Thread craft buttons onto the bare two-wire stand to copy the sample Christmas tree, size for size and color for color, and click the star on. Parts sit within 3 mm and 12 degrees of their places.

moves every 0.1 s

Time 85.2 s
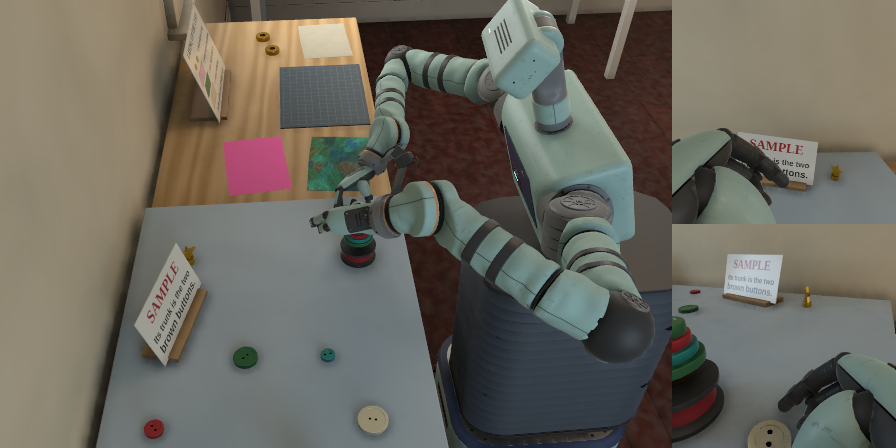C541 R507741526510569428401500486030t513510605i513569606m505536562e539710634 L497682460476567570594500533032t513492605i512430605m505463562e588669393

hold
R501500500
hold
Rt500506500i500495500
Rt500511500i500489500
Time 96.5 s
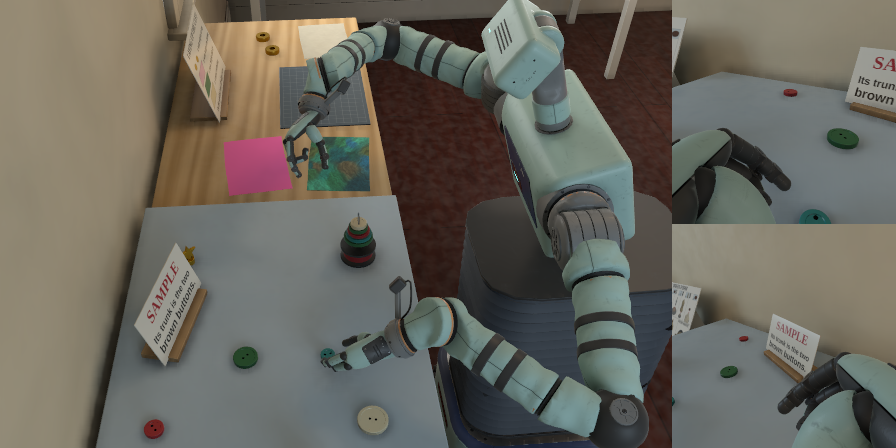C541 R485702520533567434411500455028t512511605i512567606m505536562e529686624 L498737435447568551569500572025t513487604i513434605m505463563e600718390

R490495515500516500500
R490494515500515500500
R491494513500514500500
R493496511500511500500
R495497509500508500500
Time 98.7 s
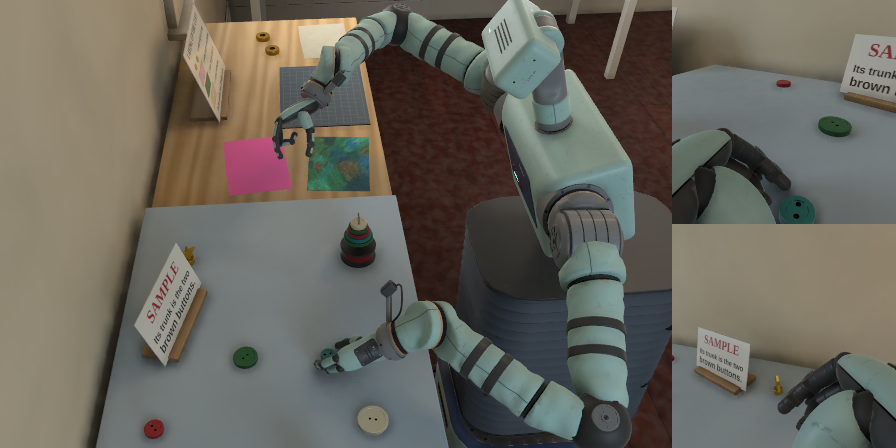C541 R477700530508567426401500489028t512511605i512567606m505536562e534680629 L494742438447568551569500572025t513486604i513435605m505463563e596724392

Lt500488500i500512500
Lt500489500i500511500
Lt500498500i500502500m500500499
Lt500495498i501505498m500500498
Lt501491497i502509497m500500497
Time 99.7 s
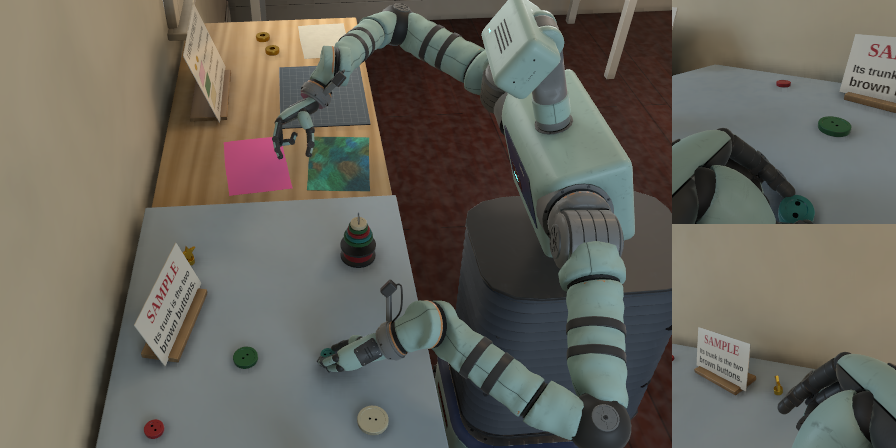C541 R477700530508567426401500489028t512511605i512567606m505536562e534680629 L494742438447568551569500572011t513477604i513444605m505463558e596724392

hold
L501491500m500500498
L501482501499502500500
L502476506499508500500
L503474512500514500500m500500498
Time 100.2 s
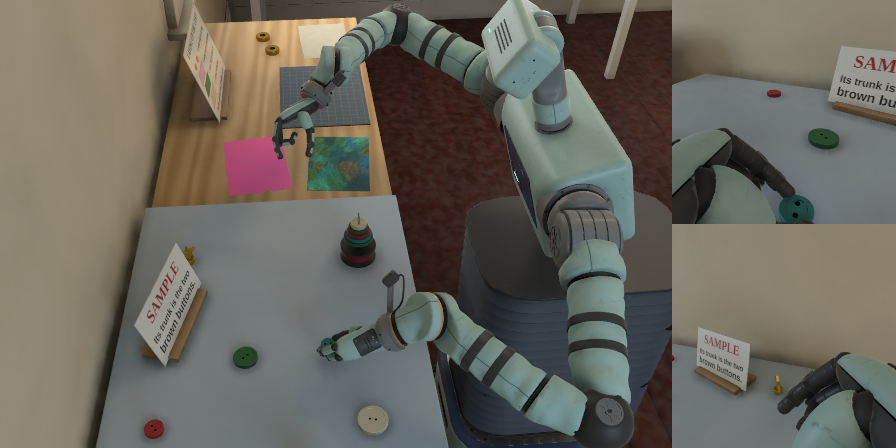C541 R477700530508567426401500489028t512511605i512567606m505536562e534680629 L495735440452569554575500566011t513477604i513444605m506463555e595719391

L504476517500517500500
L505480521500519500500t501488497i502512497m500499498
L505482522501519500500
L504484523501519500500
L505486523500519500500
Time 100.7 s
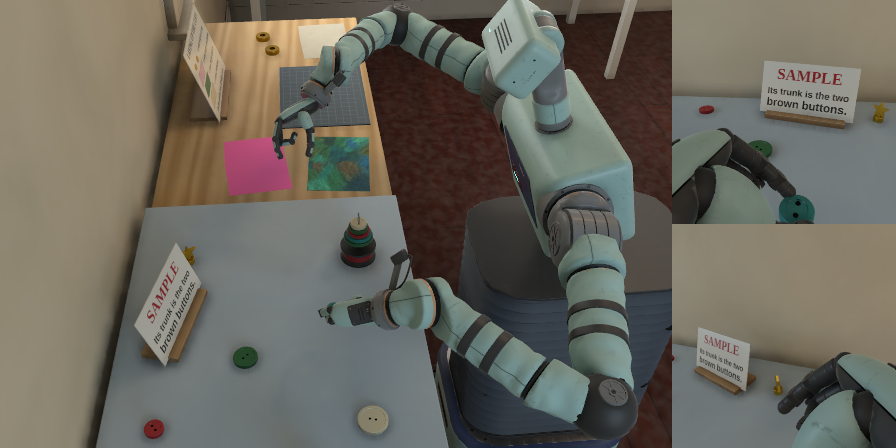C541 R477700530508567426401500489028t512511605i512567606m505536562e534680629 L497726451471568567592500540011t513477604i513444605m506462553e592706388

L505487522500519500500
L505487522501519500500
L504488522501519500500
L504489522500519500500e479512506
L505489523500518500500
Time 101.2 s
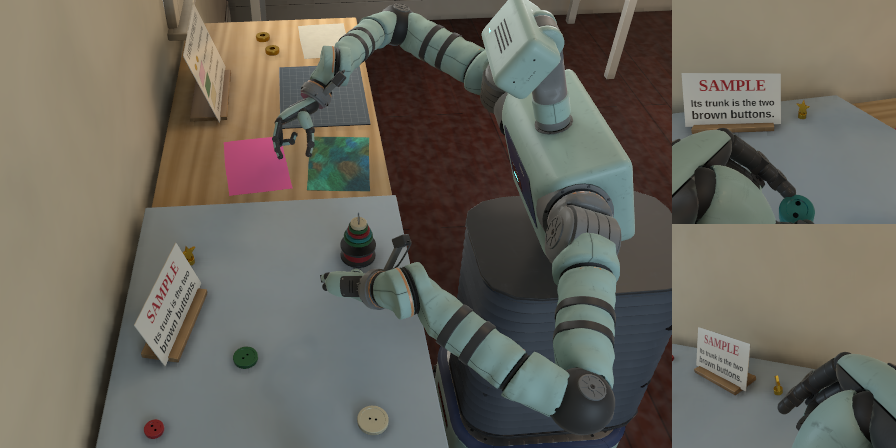C541 R477700530508567426401500489028t512511605i512567606m505536562e534680629 L500720464499569573600500502011t513477604i513444605m506462553e584705390

L505488523501518500500
L504489523500519500500
L504489523500519500500
L504489523500518500500
L505489523500518501500
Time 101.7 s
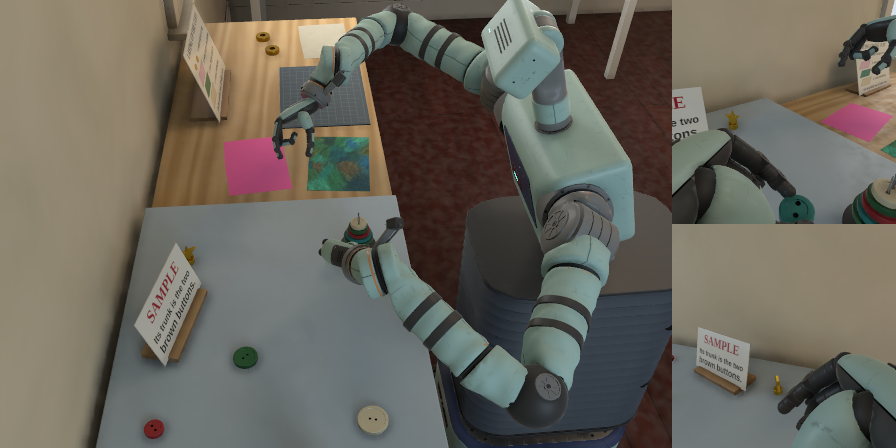C541 R476700530508567426401500489028t512511605i512567606m505536562e534680629 L502715477524569569595500468011t513477604i513444605m506462553e571710395

L505489523501518501500
L505490524501518500500
L505490526500518500500
L505490527500518500500
L506490527500518500500
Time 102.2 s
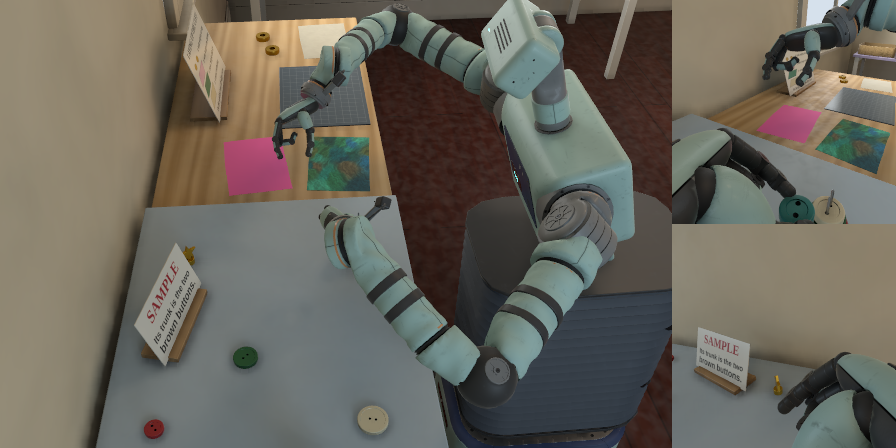C541 R476700530508567426401500489028t512511605i512567606m505536562e534680629 L505710490546568557578500437011t513477604i513444605m506462553e555711405

L506491528500518500500
L506494528500516500500
L505501522500513500500
L504508514500510500500
L503509507
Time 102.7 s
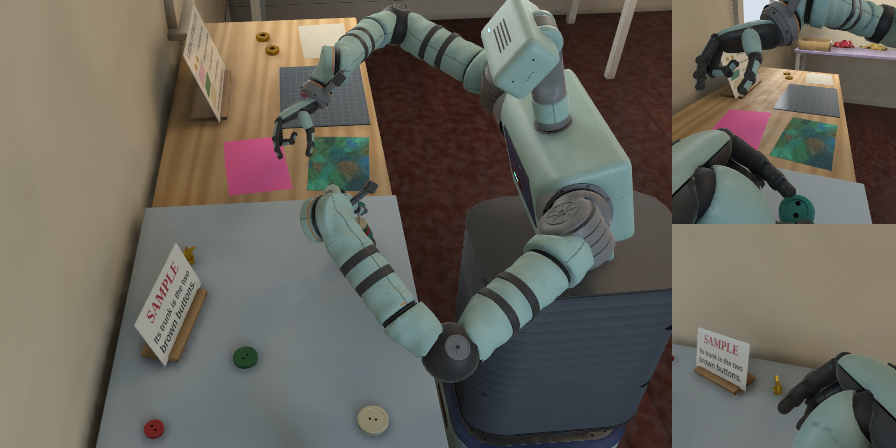C541 R476700530508567426401500489028t512511605i512567606m505536562e534680629 L508711502559568543559500419011t513477604i513444605m506462553e543712416

L502507502
L501504499500500501500
hold
hold
hold
L501499501500499500500
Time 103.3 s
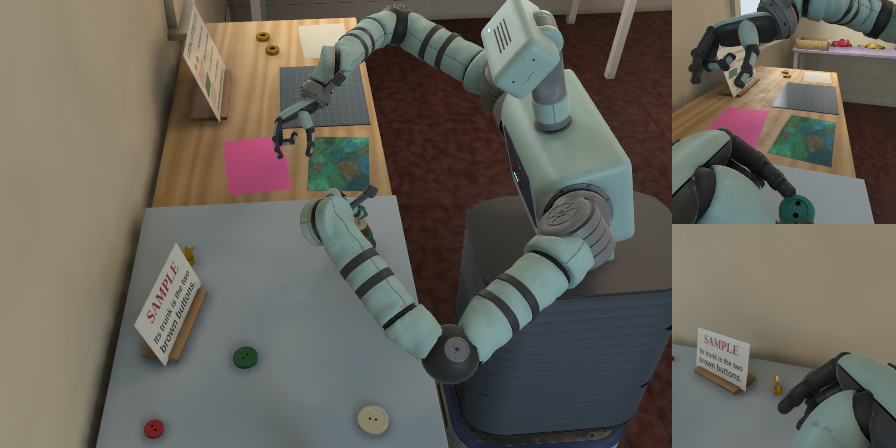C541 R476700530508567426401500489028t512511605i512567606m505536562e534680629 L508713502559568543559500419011t513477604i513444605m506462553e543714417

L500499501
L500500500
L501501500
L502501500
L502501500
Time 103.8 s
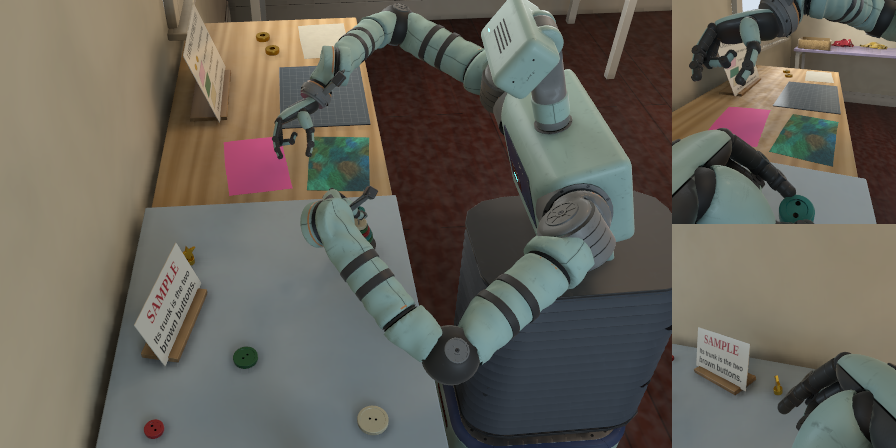C541 R476700530508567426401500489028t512511605i512567606m505536562e534680629 L507714502559568543559500420011t513477604i513444605m506462553e543714417

L501502500
L501502500
hold
hold
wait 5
L502501499
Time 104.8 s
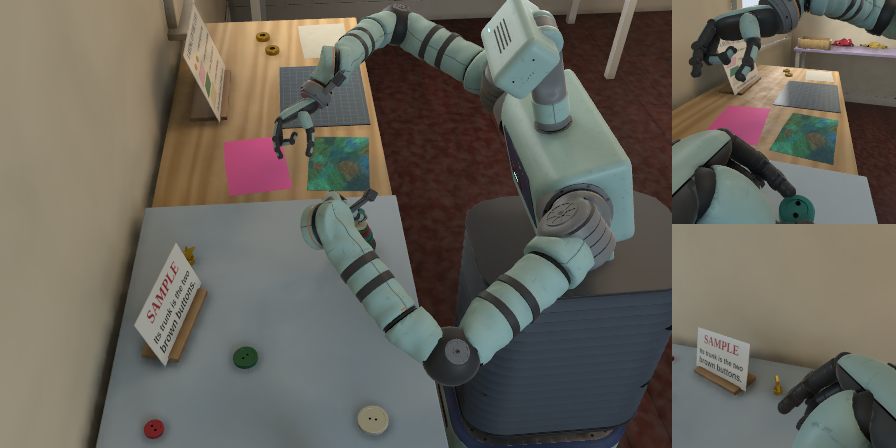C541 R477700530508567426401500489028t512511605i512567606m505536562e534680629 L507715502559568543559500420011t513477604i513444605m506462553e544715417

L502504499
L501505500
L501506500
L501505500
L501503500
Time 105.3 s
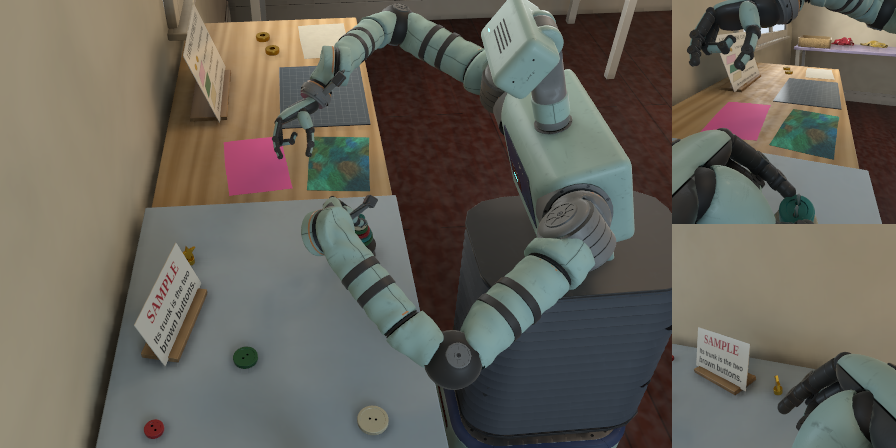C541 R476700530508567426401500489028t512511605i512567606m505536562e534680629 L507719502559568543559500420011t513477604i513444605m506462553e544717417

hold
Lt501491498i501509498
L501499500t500497499i500503499
Lt500501500i500499500
Lt500501500i500499500
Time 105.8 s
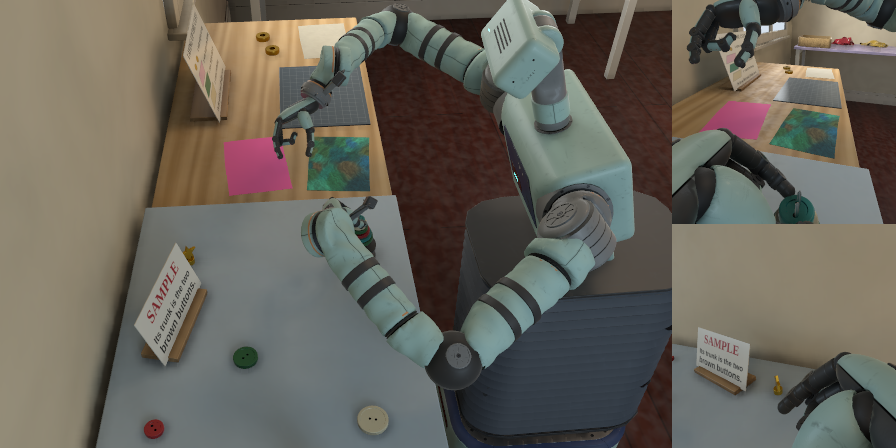C541 R477700530508567426401500489028t512511605i512567606m505536562e534680629 L507719501559568543559500420013t513478604i513442605m506462553e545717417

Lt500502500i500498500
Lt500502500i500498500
Lt500506500i500495500m500500501
Lm500501505
Lm500502506
Lm500501506
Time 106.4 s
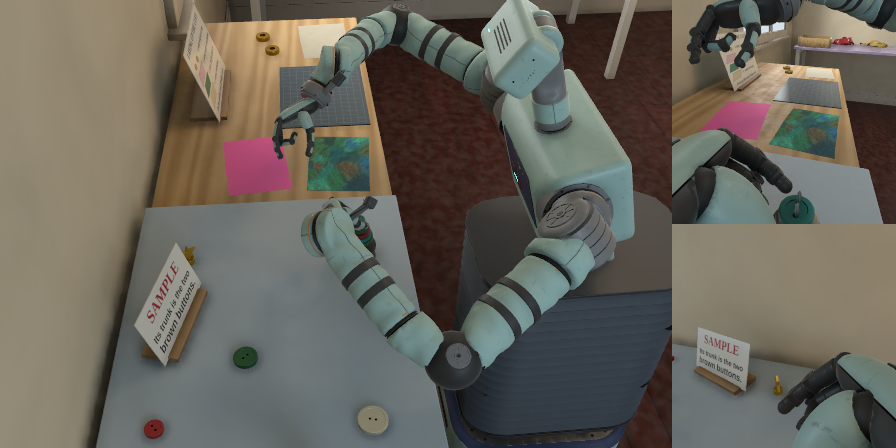C541 R477700530508567426401500489028t512511605i512567606m505536562e534680629 L507719501559568543559500420021t513484604i513437605m506464558e545717417

Li500499500m500500505
L501497500
L501495500
hold
Lm500500501
L502498500
hold
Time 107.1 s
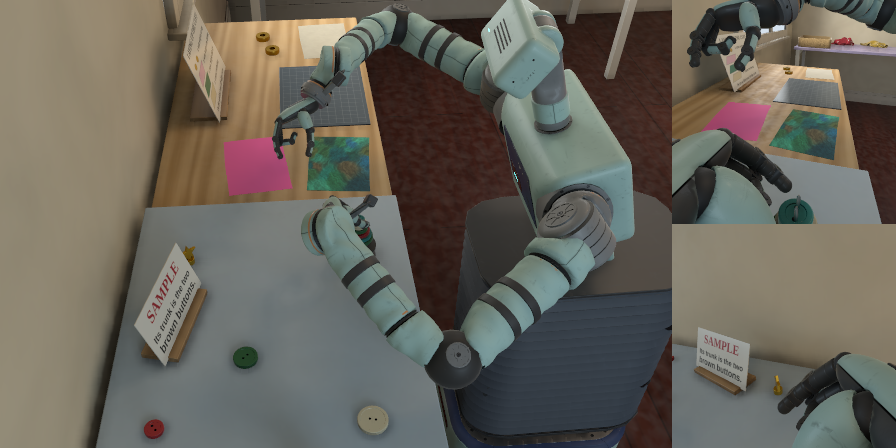C541 R476700530508567426401500489028t512511605i512567606m505536562e534680629 L508718502559568543559500420022t513485604i513436605m506463562e544717417

L501498500
L497494498
L494488495500499500500
L491483492500497500500
L489479491500495500500
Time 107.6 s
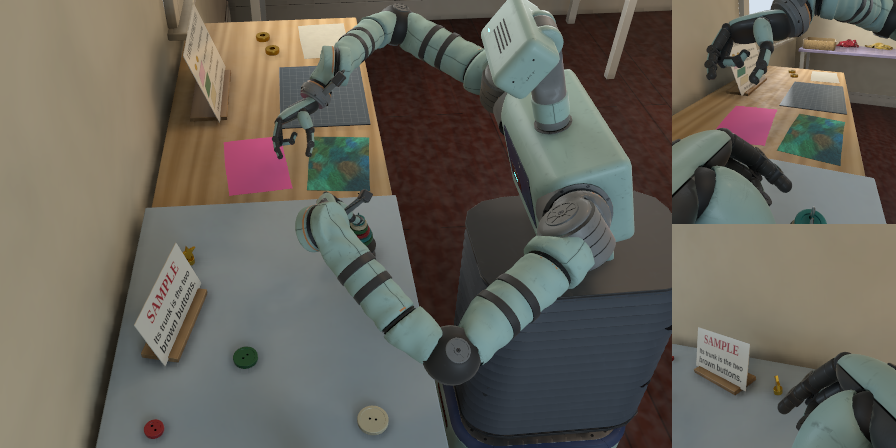C541 R476700530508567426401500489028t512511605i512567606m505536562e534680629 L504713499558568545562500421022t513485604i513436605m506463562e543714416

L490480490500490500500
L491483490500485500500
L491486489501482500500e509497489
L490488488501482500500
L490491489500482500500
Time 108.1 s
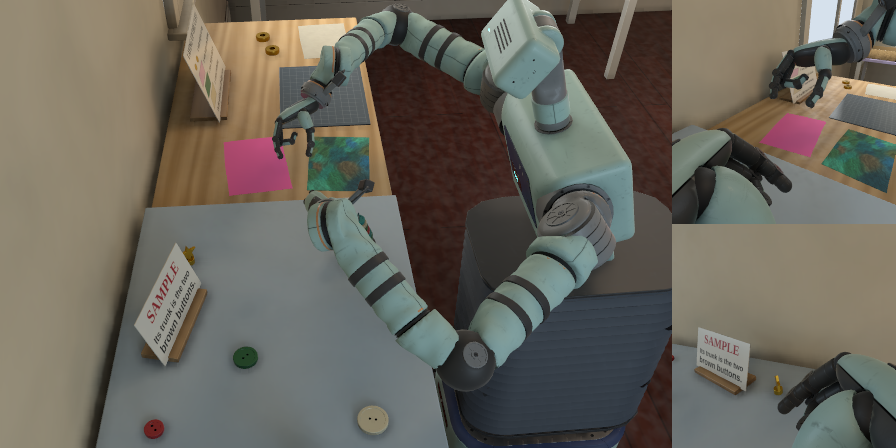C541 R477700530508567426401500489028t512511605i512567606m505536562e534680629 L498706494544568559580500440022t513485604i513436605m506463562e547709411

L490493489500482500500
L491494489500483500500
L491494490500483500500
L490494490501482500500
L490494489501482500500
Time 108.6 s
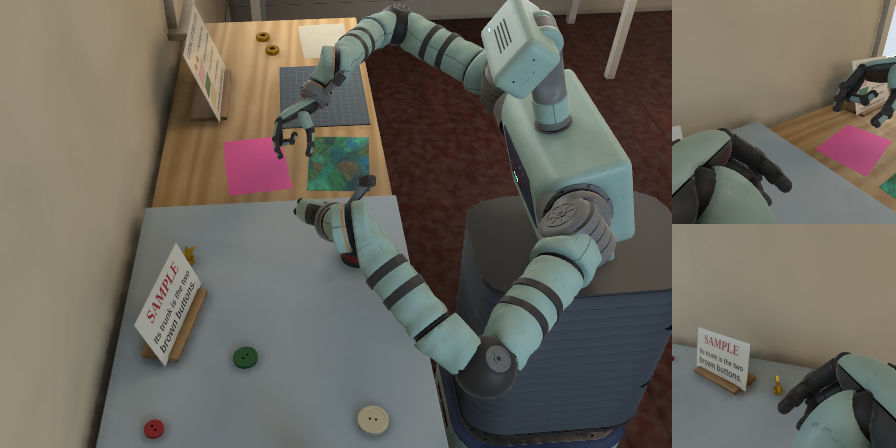C541 R477700530508567426401500489028t512511605i512567606m505536562e534680629 L491703488520567571596500474022t513485604i513436605m506463562e554705404

L490495489500482500500
L490495489500482500500
L490494489500483501500
L489495490500484501500
L490496491500485500500
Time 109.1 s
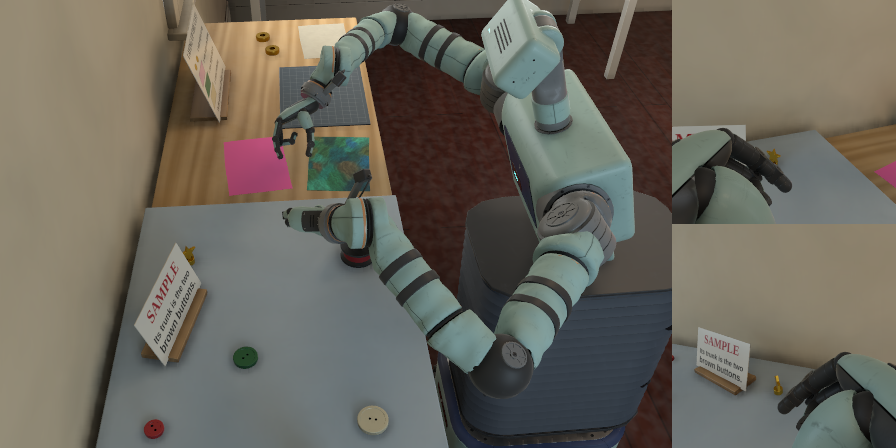C541 R477700530508567426401500489028t512511605i512567606m505536562e534680629 L483701482496567574600500506022t513485604i513436605m506463562e557699401

L492496492500488500500
L494496494500491500500
L496497496500494500500
L499498498
hold
L501498500
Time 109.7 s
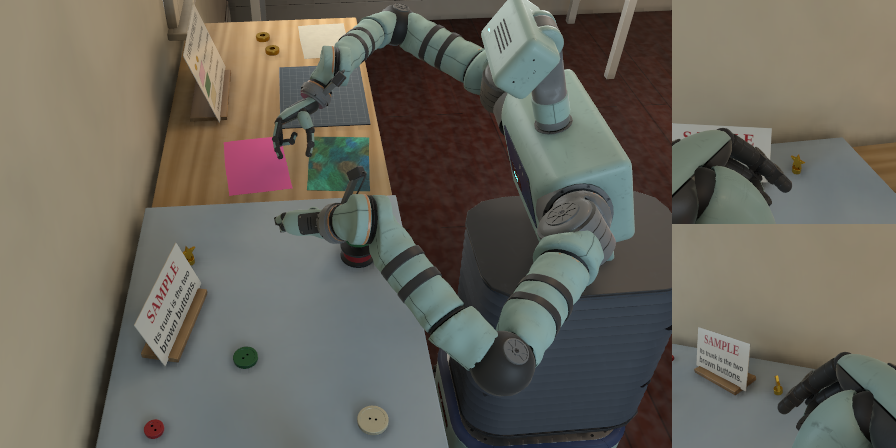C541 R477700530508567426401500489028t512511605i512567606m505536562e534680629 L480700479487567573598500518022t513485604i513436605m506463562e558697400

hold
B500501500
B500507500
B500520500
B501534500
B501545500
